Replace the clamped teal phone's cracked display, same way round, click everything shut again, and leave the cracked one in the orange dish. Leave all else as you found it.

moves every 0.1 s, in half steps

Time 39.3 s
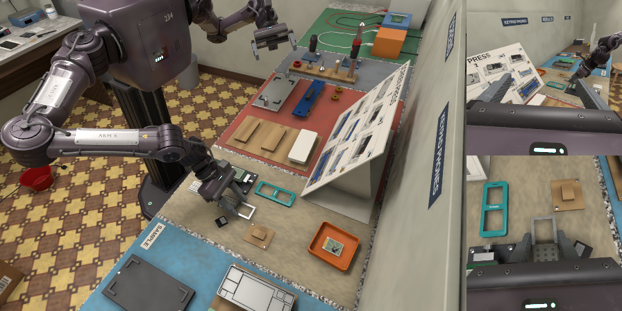C546 R493674365556577468451500413044e385597363 L527610467505507400402519496110e472638581

R496456519
R492448537
R487452564
R481464587
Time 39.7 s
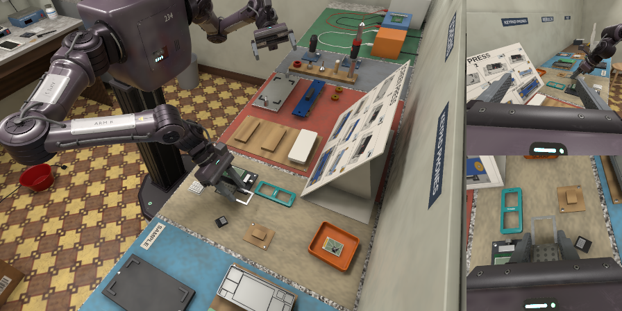C546 R492664373556577469451500413044e385595362 L527610466505507400402519496110e472638581

R482482594
R483496588e556500498
R487510570e552504500
R489516549
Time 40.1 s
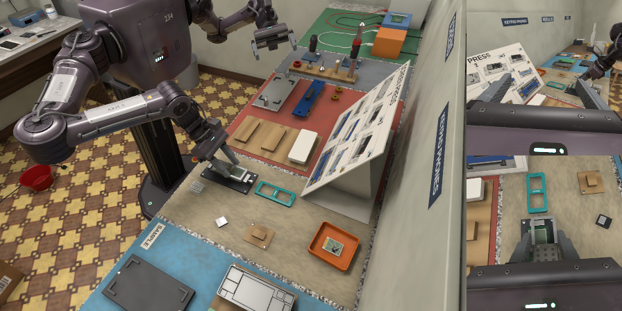C546 R488663392556577468451500413044e395596362 L527610467505507400402518496110e472638581

R493518527
R495516511
hold
R498502500
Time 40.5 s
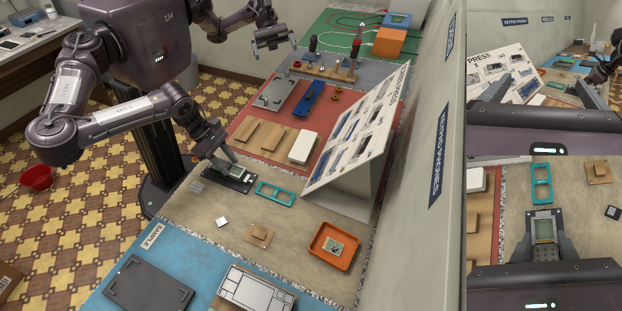C546 R487666395556577468451500413044e398598362 L527610467505507400402519496110e472638581

hold
hold
R498502500
R498506500500498500500
